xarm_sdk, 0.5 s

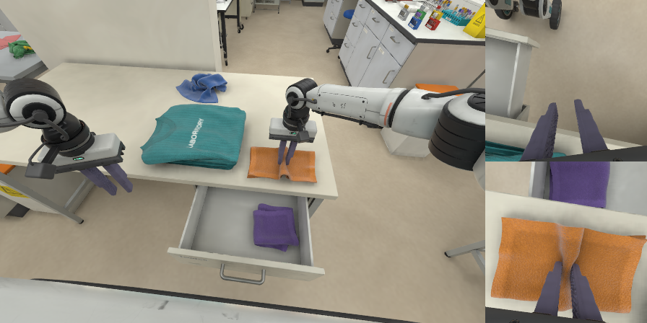R 574 -95 847, 0 0 -100, 2 100 0, 15. L 366 353 932, 0 0 -100, -33 94 0, 28. Base. Head 6 52. Camera 145 8 1365, 62 6 -78, 10 -100 0
right.set_servo_cartesian([573.6, -94.9, 847.0, 179.9, -0.1, 179.0])
right.set_gripper_position(100)
left.set_servo_cartesian([366.5, 353.2, 932.0, -179.9, 0.2, -160.5])
left.set_gripper_position(189)
base.move(0.0, 0.0, 0.0)
head.move(5.7, 51.6)

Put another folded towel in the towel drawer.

right.set_servo_cartesian([571.7, -95.0, 891.0, 179.9, -0.2, 179.0])
right.set_gripper_position(58)
left.set_servo_cartesian([366.5, 353.5, 932.0, -179.9, 0.2, -160.5])
base.move(0.0, -0.1, 0.0)
